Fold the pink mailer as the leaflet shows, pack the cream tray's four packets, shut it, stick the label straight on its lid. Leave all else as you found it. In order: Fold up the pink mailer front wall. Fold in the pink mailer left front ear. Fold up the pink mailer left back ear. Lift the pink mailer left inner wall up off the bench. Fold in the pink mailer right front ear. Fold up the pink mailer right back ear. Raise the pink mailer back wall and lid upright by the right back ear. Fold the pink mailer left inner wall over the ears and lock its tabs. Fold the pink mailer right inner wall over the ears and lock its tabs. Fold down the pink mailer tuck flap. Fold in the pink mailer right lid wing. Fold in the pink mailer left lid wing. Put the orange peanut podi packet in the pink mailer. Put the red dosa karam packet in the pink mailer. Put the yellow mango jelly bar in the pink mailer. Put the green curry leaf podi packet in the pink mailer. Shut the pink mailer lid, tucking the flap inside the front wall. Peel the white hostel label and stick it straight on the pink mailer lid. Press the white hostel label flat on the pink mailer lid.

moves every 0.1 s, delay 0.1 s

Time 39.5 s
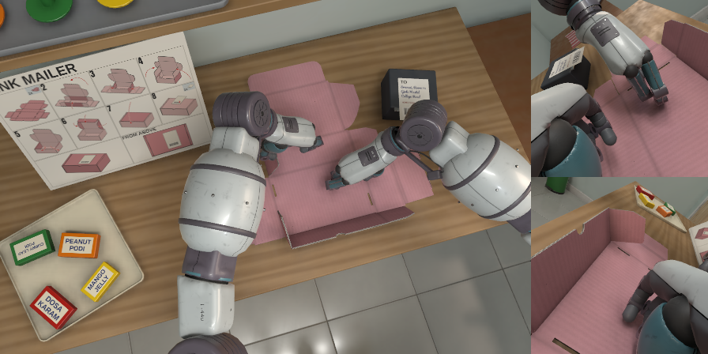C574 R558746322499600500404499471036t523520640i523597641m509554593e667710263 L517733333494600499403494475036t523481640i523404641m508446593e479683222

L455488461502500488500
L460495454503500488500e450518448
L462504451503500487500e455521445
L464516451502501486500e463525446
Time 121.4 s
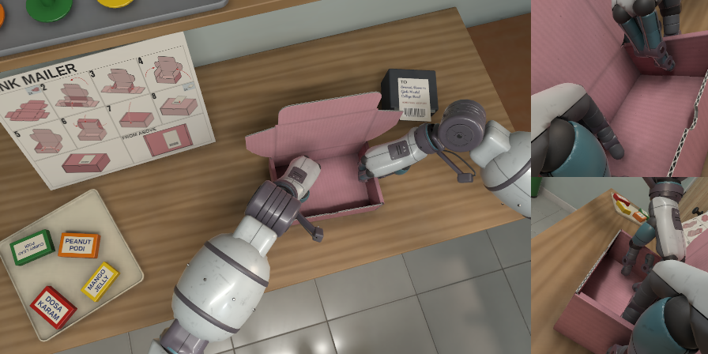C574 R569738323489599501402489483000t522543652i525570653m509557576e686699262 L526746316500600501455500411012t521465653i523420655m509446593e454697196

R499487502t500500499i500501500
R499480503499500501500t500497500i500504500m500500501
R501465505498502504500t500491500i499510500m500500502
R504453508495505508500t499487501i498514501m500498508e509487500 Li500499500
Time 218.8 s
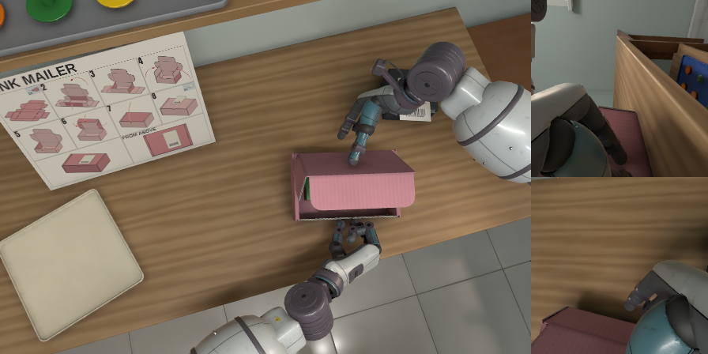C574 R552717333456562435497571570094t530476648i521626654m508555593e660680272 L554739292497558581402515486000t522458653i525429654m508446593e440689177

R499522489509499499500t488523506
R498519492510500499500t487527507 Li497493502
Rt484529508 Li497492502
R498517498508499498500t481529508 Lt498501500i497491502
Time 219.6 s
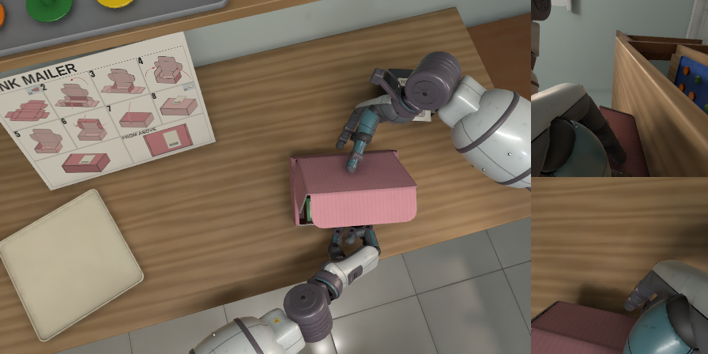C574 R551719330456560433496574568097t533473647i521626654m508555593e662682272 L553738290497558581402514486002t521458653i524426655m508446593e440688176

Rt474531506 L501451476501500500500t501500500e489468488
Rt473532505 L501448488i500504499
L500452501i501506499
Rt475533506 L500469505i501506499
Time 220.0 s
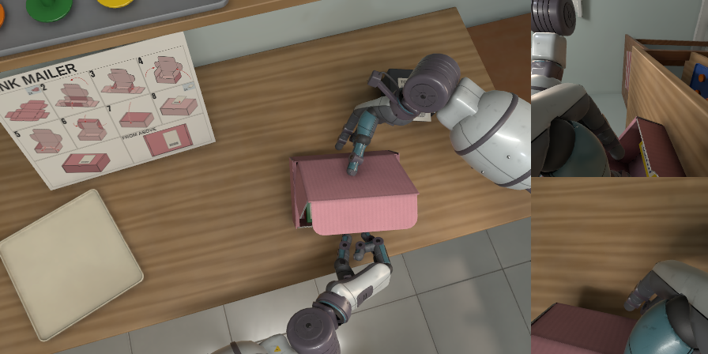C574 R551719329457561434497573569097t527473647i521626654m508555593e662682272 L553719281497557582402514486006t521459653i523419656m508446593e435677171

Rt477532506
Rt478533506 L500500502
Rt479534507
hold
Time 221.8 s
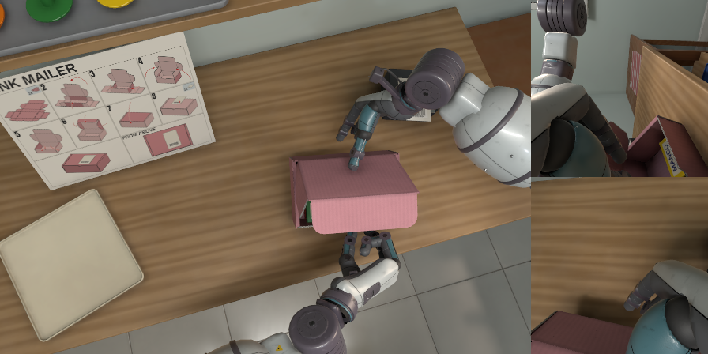C574 R551716332457565437497568573082t518489652i521626654m508555593e662680272 L554711282497557582402514486003t521459653i524425655m508446593e435671173

R500524494509499500500t485536503e519507496 Lm501500500
Rt485539504
Rt485541504
R499521497t485543504
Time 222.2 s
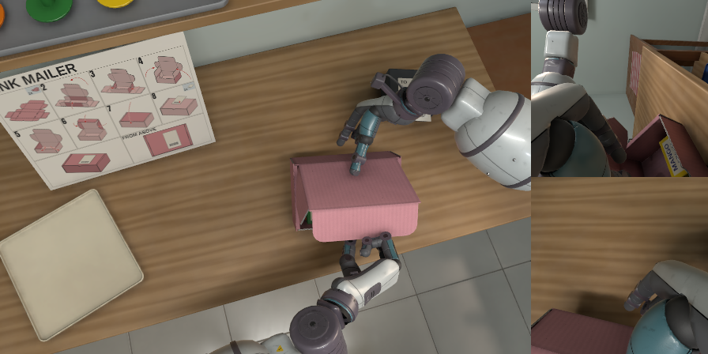C574 R551718330457565437496569573088t521482650i521626654m508555593e664680272 L554711282497557582402514486003t521459653i524425655m509446593e435671173

R499516500
R499509507509500499500
R499509507509500499500t485541504
R499515500
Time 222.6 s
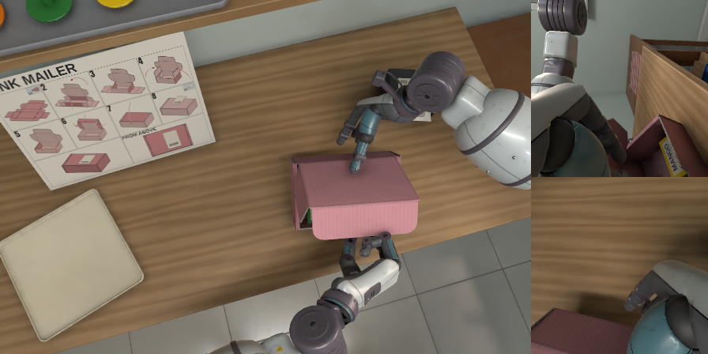C574 R551716331457564436496569572081t520489652i521626654m508555593e662680272 L554711282497557582402514486003t521459653i524425655m509446593e435671173

R500521493t487531502
R500525490509499500500t487530502
R500525491510499500500t487532503
hold
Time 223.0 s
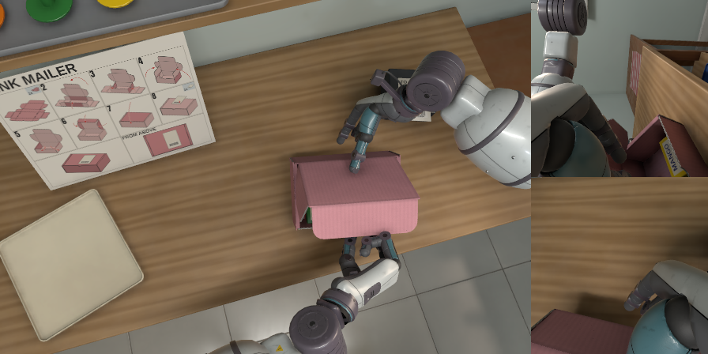C574 R551717331457565437496569573084t520486652i521626654m508555593e663680272 L554710282497557582402514486003t521459653i524425655m509446593e435671173

R499522496t486538504 Lm499500500
hold
Rt486540504
Rt485542504
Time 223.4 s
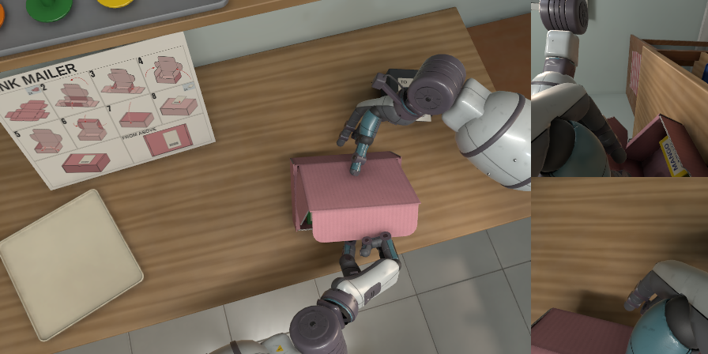C574 R551717330457564437495569573087t521483651i521626654m508555593e664681272 L554711282497557582402514486003t521459653i524425655m508446593e435671173

R499517501
R498510508509500498500t485543504
R498509508508500499500
R499514500
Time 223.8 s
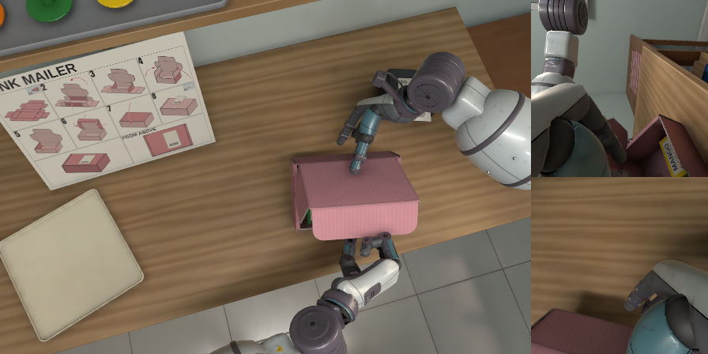C574 R551717331458564436496569572081t520489653i521626654m508555593e663680272 L554711282497557582402514486003t521459653i524425655m508446593e435671173

R500521492509500499500t488531501
R500525489510500499500t489530502
R500526490t488531502
R499525494t488535503 Lm501500500
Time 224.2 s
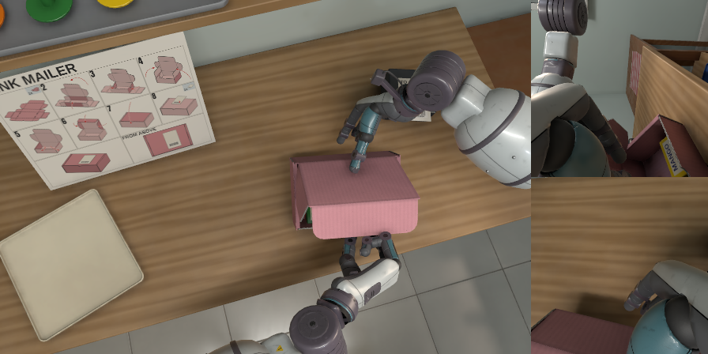C574 R551717330458565437496569573083t520488652i521626654m508555593e663680272 L554710282497557582402514486003t521459653i524425655m508446593e435671173

hold
hold
hold
Rt486541505
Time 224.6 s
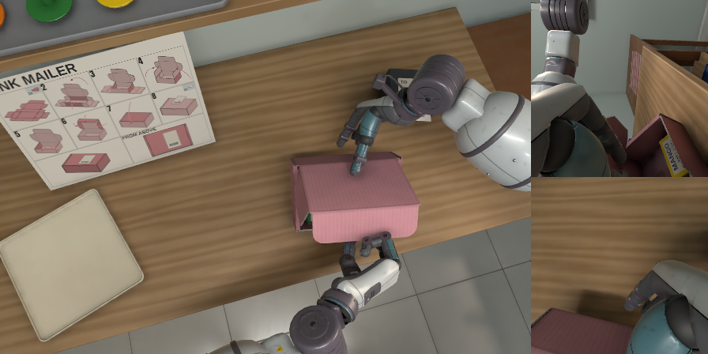C574 R552718330457564436495569572087t521483651i521626654m508555593e664681272 L554711282497557582402514486003t521459653i524425655m509446593e435671173

R499517499
R498512501509500499500
R498508503
R498506503e509496499
R499506503
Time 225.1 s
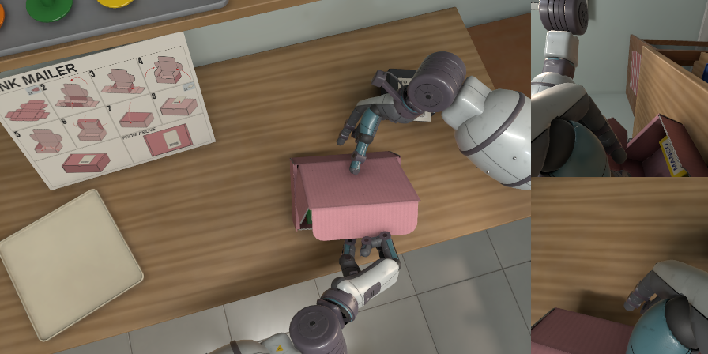C574 R551716330457564436496569572080t519491653i521626654m508555593e663680272 L554711282497557582402514486003t521459653i524425655m509446593e435671173

R500508504t489529502
R500510506t491524501
R499511507t491521501
R499511506t492517500
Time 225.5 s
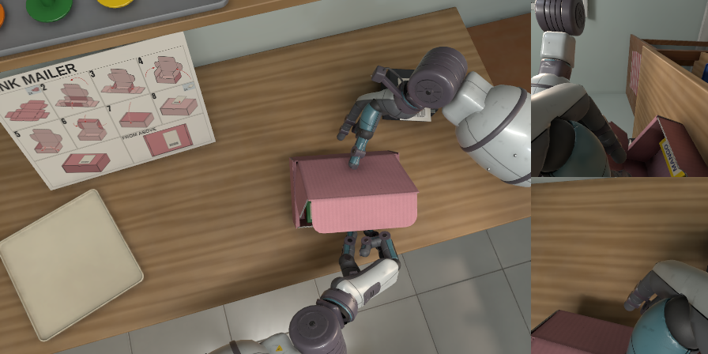C574 R551715333458566438496567574070t518500655i521626654m508555593e662678272 L554711282497557582402514486003t521459653i524425655m509446593e435671173

R499510504t492513500
R499508502t493511500
R499500504t497497499
R500496505t499491499
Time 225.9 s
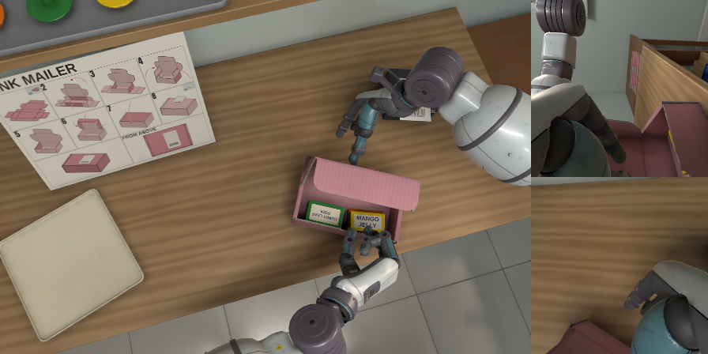C574 R551717335458568440496565576056t510514655i521626654m508555593e662679272 L554711283497557582402514486003t521459653i524425655m509446593e435671173

R500497505t507483499
R499497505t511481498
R499497506500500500500t511483498
R499496507501500500500t508488497
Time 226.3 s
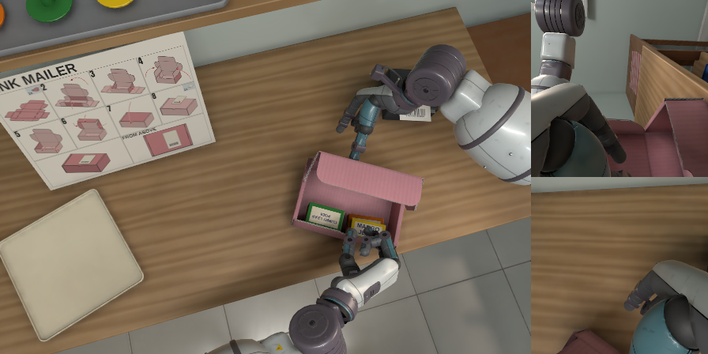C574 R551716337458569441496563577071t515499654i521626654m508555593e661678272 L554711282497557582402514486003t521459653i524425655m509446593e435671173

R500496507502500500500t503495499
R500495507503500500500t501500500
R500495507505500500500t499502501
R500494508506500500500
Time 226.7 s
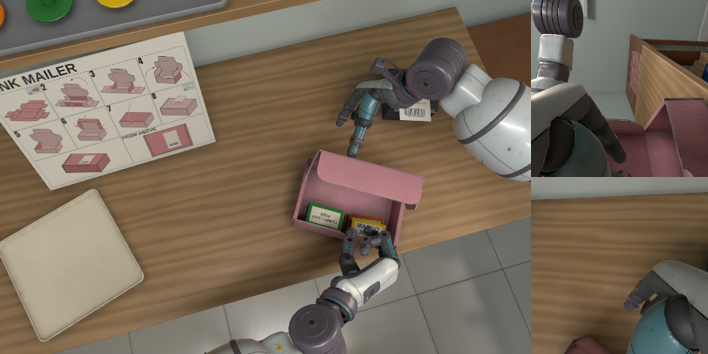C574 R551714340458570443496562579082t522489653i521626654m508555593e659677273 L554711282497557582402514486003t521459653i524425655m509446593e435671173

R500494509506500500500
R500493511507500500500
R499492512508501501500
R500493510507501501500
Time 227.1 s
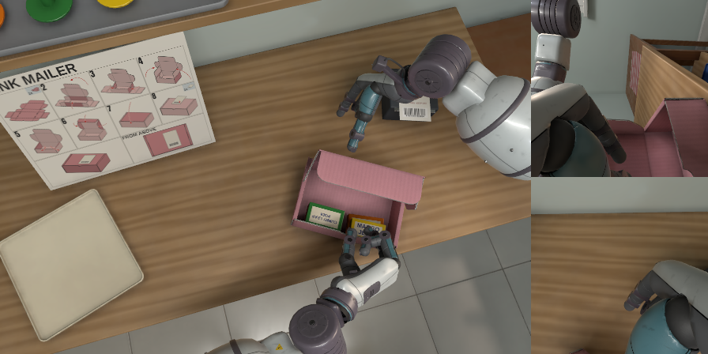C574 R551711344458576449496554584081t521490653i521626654m508555593e660675273 L554711283497557582402514486003t521459653i524425655m509446593e435671173

hold
hold
hold
hold
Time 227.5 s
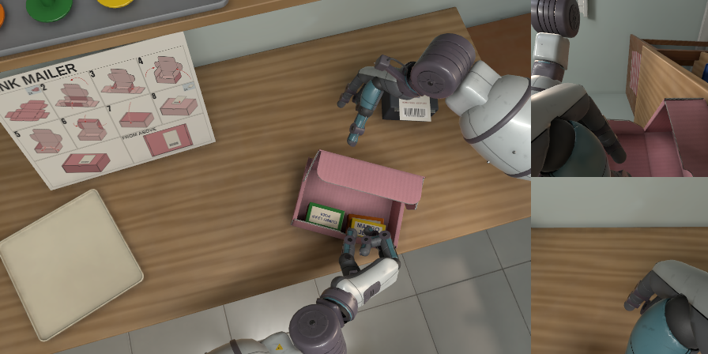C574 R551709347457578455496549587080t521490653i521626654m508555593e661674273 L554711283497557582402514486003t521459653i524425655m509446593e435671173

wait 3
R522495490506492498500t500504500i500493501e527495496 L491502501496504501500t500503500i499497499e498483497
R544490481511485496500t500507500i500490501 L483503503492507502500t500507500i499493499e497466494
R552486479512484496500t500510500i500488500 L481500503491507502500t500509500i499491500e498458494
R545489481510486497500t500510501i500489500 L485501502492507502500e501463498
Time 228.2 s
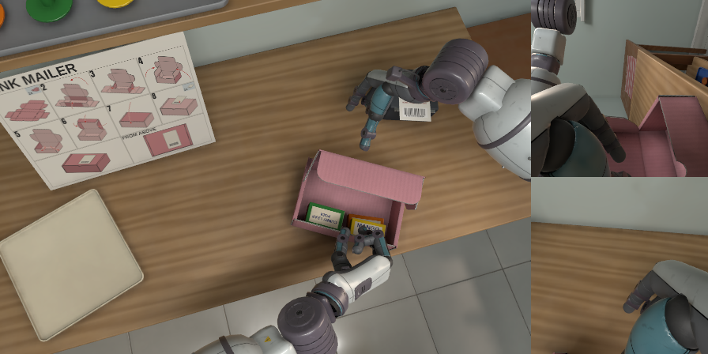C574 R559708343464583457488541590075t521492653i521619655m508555593e672673271 L550712283500561579401512491007t521461653i524423654m509446593e435664171

R539491483509487497500i500490500 L484502504493506502500e502471500
R537494481510485496500t500503498i500490500 L482503506492506502500e501483501
R538493478511484495500t500505499i500489500 L482502507492506502500i500499500
R540496474512482495500t500508499i500489500 L484505506491507501500
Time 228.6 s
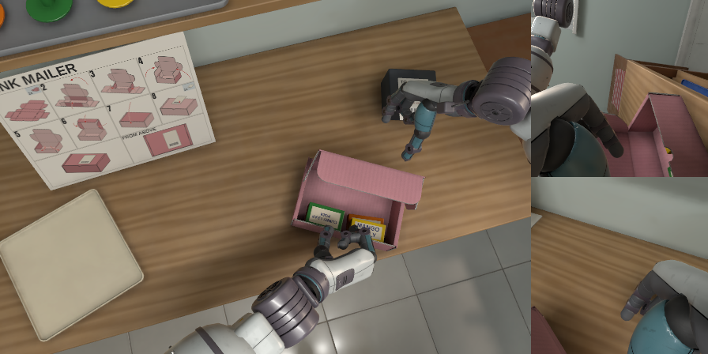C574 R577704335477591466472527592057t522503654i521606655m508555593e691671265 L543713284505569572400509499016t521468653i523416655m509446593e435652170

R539497467514479495500t500510500i501489500 L483506508491508502500
R537500461516477494500t500511500i501489500 L481508512490509502500
R534503458517476494500t500511500i501489500e549498469 L481510515490509502500
R529505457517476494500t500511500i500495500 L481512517490509502500
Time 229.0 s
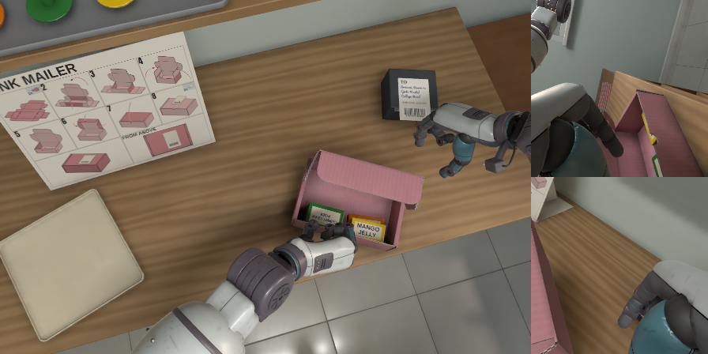C574 R594703322492598482447511584040t522513653i522592655m508555593e710671255 L536716287511578561401507510017t521468653i523416655m509446593e435659172

R521507454517476494500t500511500i500496500 L482513519490509503500
R509508452517476494500t500510500 L483514520490508503500e514505527
R492512450517476493500t500499500 L485516519491507503500e515502527
R477514448516477494500t500504499i501491498m500500498 L487516517493506502500
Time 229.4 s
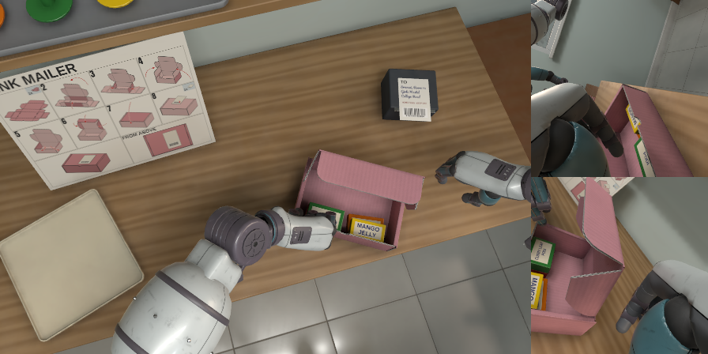C574 R603706304504600509422497562023t521527653i523586655m508555593e727671242 L529721294517586548403507522017t521468653i523416655m509446593e440664182

R466516447515478494500t500501500i500499500m500500501 L490516514495504502500
R460519453514480495500t500504500m500500501 L494514510496502502500
R457527472511484496500t500504500e475515521 L497512507497501501500
R461534491507489498500t501506499i501494499m500500499e471517521 L498511505499501501500
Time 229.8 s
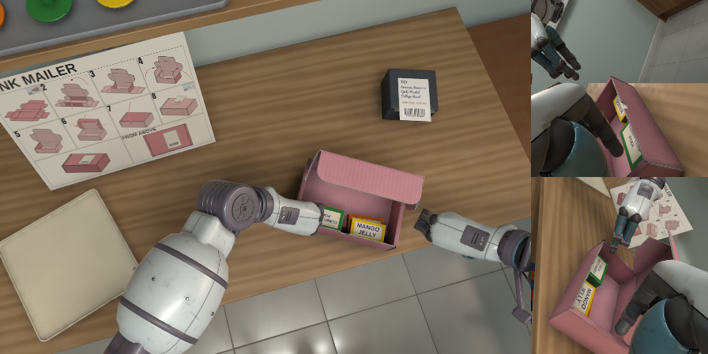C574 R591713284506594535406494533020t521529653i523583654m508554593e725675243 L525728300518590539404507528017t521468653i523416655m509446593e445666190

R473535506503495499500t500499500i500501500m500500499e477517515 L499510505
R485532511t500500501m501500500e487516507 L500509504
R495526510m500500501 L501508502500500500500
R501519507t500501500 L501506502
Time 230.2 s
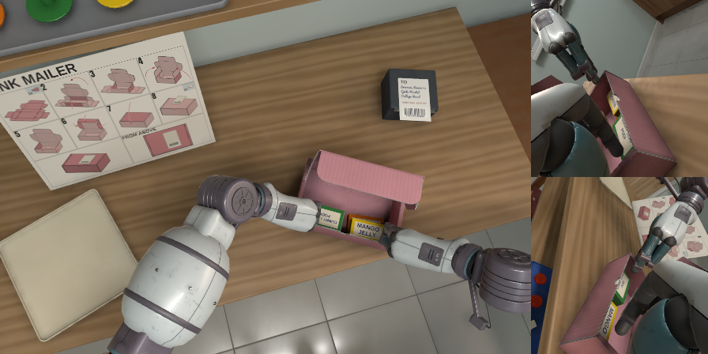C574 R578726284505591541403494524018t522531653i523583654m509554592e715682250 L524732302517591538405506529017t521468653i523416655m509446593e446668192

R502510503
hold
R500500501 L500500500
hold
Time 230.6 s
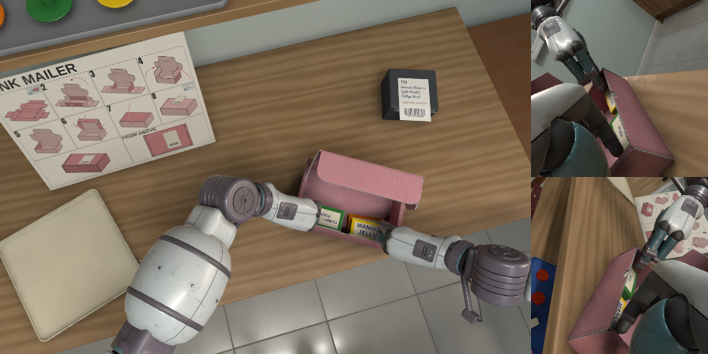C574 R579732286504591541403494524017t522532653i523584655m508554593e716685250 L524734302518591538405506529017t521468653i523416655m509446593e447669193

hold
R500500500
L500499499
R500499500 L500499498
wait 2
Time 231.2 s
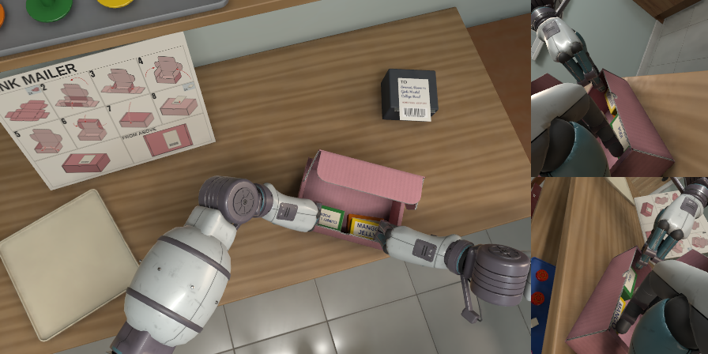C574 R579731286504591541403494524017t522532653i523584655m508554593e716685250 L524734302518591538405506529017t521468653i523416655m509446593e447669192

hold
R502500501t500502500i500498500 Lt500498500i500503500
R504500501t499504500i500496500 L499499499t500495500i500506500
Ri500496500
Rt499504500i500496500 Lt501496500i501506500
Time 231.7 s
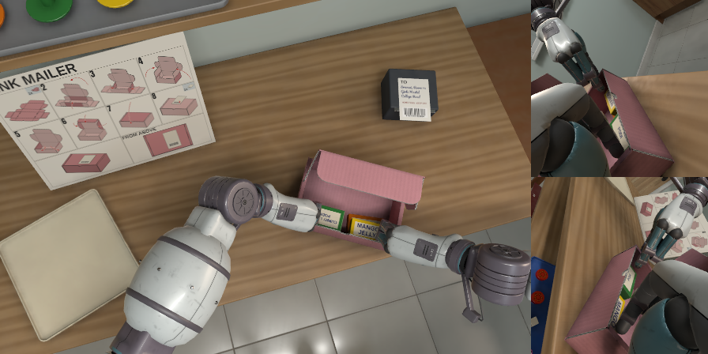C574 R579731286504591541403494524015t522534653i523583655m508554593e716684249 L524734302518591538405506529014t521466653i523418655m509446593e446669192

Rt500503500i500496500 Lt501496500i501506500
Rt500503500i500496500 Lt500497500i501506500
Rt500503500i500496500 Lt500496500i501506500
Rt500504500i500495500 Lt500496500i501506500
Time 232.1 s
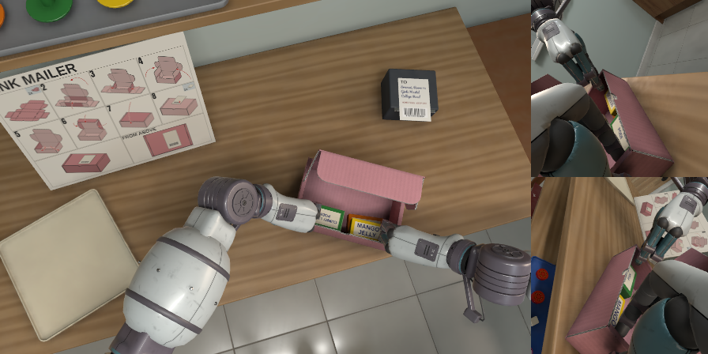C574 R580731286504591541403494524008t521538653i523578655m508554593e716684249 L524734302518591538405506529005t522461653i524426655m509446593e446669192

Rt500504500 Lt500496500i501506500
Rt500504500i500495500 Lt500496500i500501499
Rt500504500i501495500 Lt499500500i500503499
Rt500504500i500497500 Lt500496499i501507498m500500499
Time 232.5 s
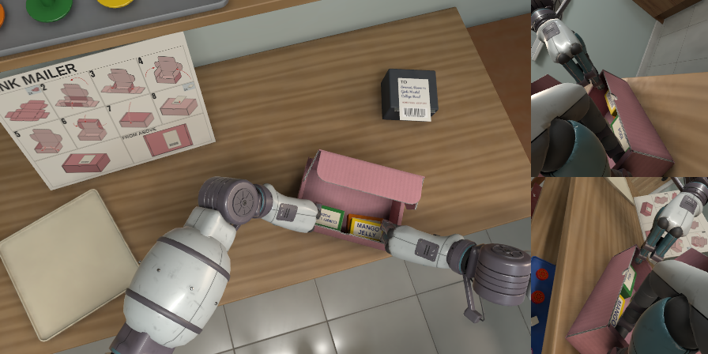C574 R580731286504591541403494524002t521542653i524573655m508554593e716684249 L524733301518591538405506529000t522457653i525430656m509446593e446669192

Rt500504500i500501500 Lt501492497i502512496m500500496
Rt500502500i500496499 Lt501489496i502514495
R501500501499499500500t501505498i502491497m500500497 L500499501499499500500m500500496
R501498504497498500500t501509497i502486496m500499496 L500496502497499501500t501489497m500500496
